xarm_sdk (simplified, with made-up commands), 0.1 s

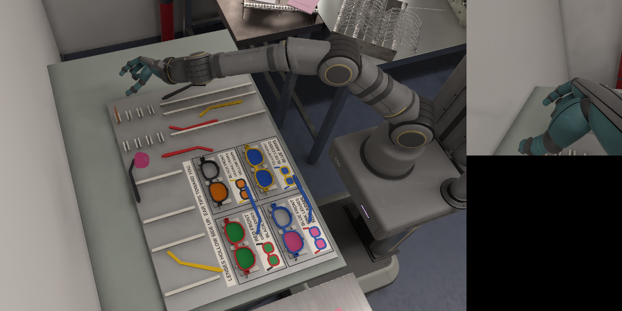R 670 -358 188, 83 5 -55, 0 -100 -10, 40, tips 13 3 104, 13 75 105, 5 36 63. Base. Camera 755 419 1088, -25 -46 -85, -93 35 9
arm.set_servo_cartesian([670.4, -357.9, 188.1, -170.2, -55.9, -8.3])
arm.set_gripper_position(420)
arm.move_thumb(12.8, 3.2, 104.2)
arm.move_index(13.1, 74.7, 104.9)
arm.move_middle(4.9, 36.4, 62.5)
base.move(0.0, 0.0, 0.0)

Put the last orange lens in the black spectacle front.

arm.set_servo_cartesian([681.1, -384.1, 139.4, -168.5, -59.9, -10.1])
arm.set_gripper_position(417)
arm.move_thumb(12.9, 3.8, 105.0)
arm.move_index(13.1, 74.8, 104.9)
arm.move_middle(4.7, 36.4, 62.1)
base.move(0.1, -0.1, 0.0)
